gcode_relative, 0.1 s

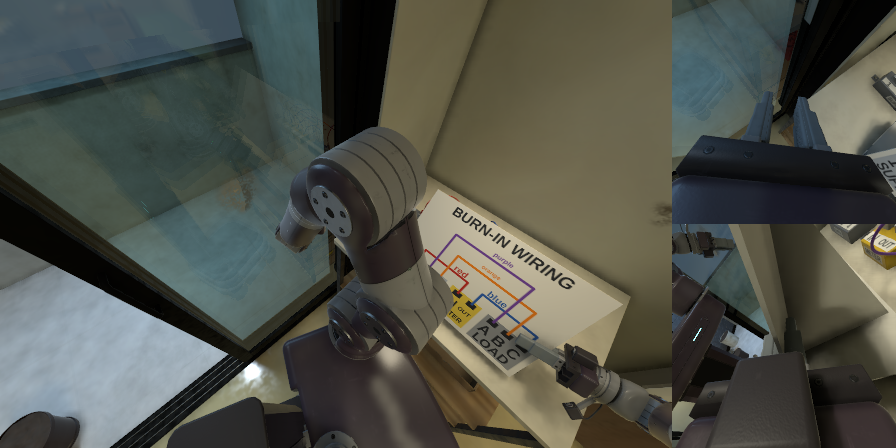R 440 40 122, -45 87 -20, 82 31 -49, 7. L 53 510 218, 30 68 -66, 91 -41 -1, 28. Base. Head 70 52. Camera -33 72 747, 21 58 -79, 94 -34 0

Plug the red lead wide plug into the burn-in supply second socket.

T1 G91 G1 X0.0 Y0.0 Z0.0 A0.0 B0.0 C0.0 S0.0
